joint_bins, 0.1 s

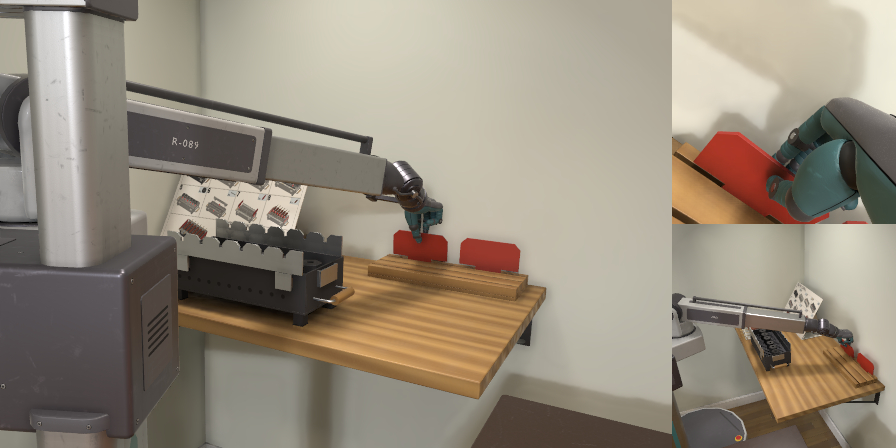R joints 43 80 284 33 -30 -41, 764 -562 91, 29 -13 -95, 87 -37 32, 0, tips 15 39 122, 24 54 121, 6 53 123, -8 30 73, -17 31 65. Torso joints 682. Base. Camera -764 -462 427, 98 7 -20, 8 -100 3

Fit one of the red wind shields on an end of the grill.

128 128 128 127 128 129 0 128 128 128 128 128 128 128 128 128 128 128 127 128 128 127 128 128 128 128
